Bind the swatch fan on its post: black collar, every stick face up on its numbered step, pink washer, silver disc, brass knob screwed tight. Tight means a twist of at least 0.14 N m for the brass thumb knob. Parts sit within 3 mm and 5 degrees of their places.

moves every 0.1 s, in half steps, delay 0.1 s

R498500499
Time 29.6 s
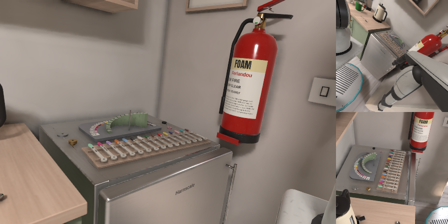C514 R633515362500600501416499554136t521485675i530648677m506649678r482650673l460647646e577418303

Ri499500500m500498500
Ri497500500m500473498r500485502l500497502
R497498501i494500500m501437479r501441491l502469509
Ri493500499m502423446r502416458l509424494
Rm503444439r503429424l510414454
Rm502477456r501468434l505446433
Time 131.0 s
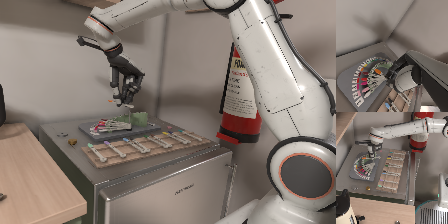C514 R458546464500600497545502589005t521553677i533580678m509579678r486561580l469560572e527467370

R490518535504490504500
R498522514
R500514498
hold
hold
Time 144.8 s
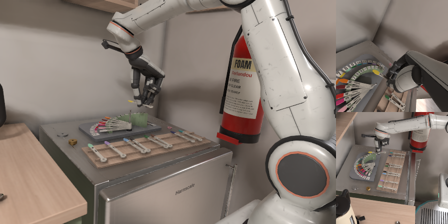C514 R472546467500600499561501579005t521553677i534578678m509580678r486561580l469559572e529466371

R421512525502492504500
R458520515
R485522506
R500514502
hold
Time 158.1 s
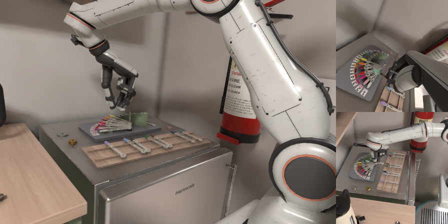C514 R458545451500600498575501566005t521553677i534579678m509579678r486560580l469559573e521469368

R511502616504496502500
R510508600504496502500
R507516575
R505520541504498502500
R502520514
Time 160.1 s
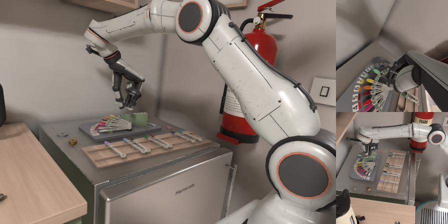C514 R459552474499600499573501569004t521553677i533579678m509579678r486561579l469559572e518478380

R500500500
R502500502
hold
R502500500
hold
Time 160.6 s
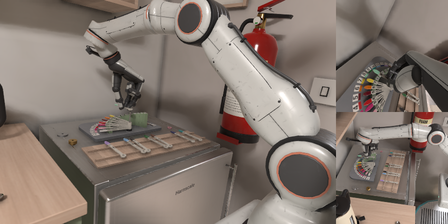C514 R459552474499600499573502569004t520553677i534579678m509579678r486561579l469559572e518479381

R500498502
R500498502
hold
hold
hold
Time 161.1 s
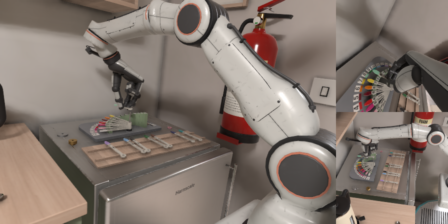C514 R459553474499600499573501569004t521553677i534579678m509579678r486561579l469559572e517479381

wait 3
R504498498
R504496496
R504496496
R504498496
R504498498
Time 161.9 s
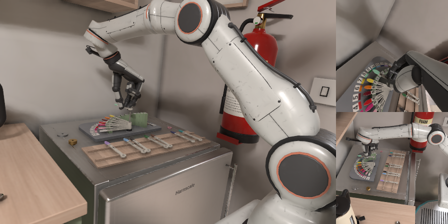C514 R459552474499600499573501569004t521553677i534579678m509579678r486561579l469559572e518478380

R504498500
R504498502
R502498502t502516495m499495498
hold
R500498502
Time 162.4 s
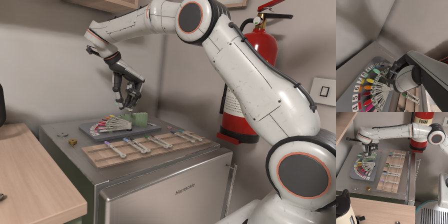C514 R459552474499600499573502568005t521553677i534579678m509579678r486561579l469559572e518479381

R498498500
hold
R500496498
R500496498
hold
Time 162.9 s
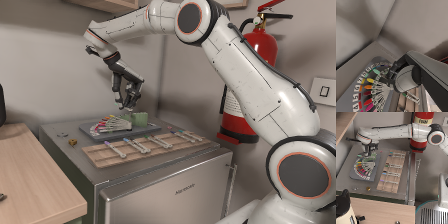C514 R459552474499600499573501568005t520553677i534579678m509579678r486561579l469559572e517479380

R502498498
R504498498
R504498500
R504500502
R502502502
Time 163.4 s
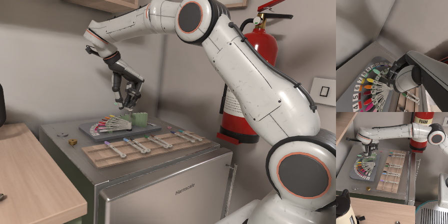C514 R459552474499600499573501569005t520553677i534579678m509579678r486561579l469559572e518479380

R500500502
R500498502
R500498502
hold
hold
hold
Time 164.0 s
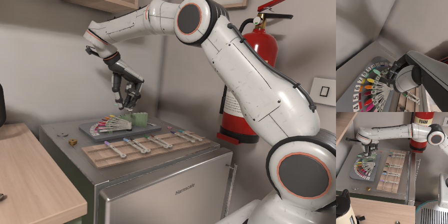C514 R459553474499600499573502568004t520553677i534579678m508579678r486561579l469559572e517479381

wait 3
R502498500
R504500498
R504502498500500500500
R504504500
R502508500
R502510498
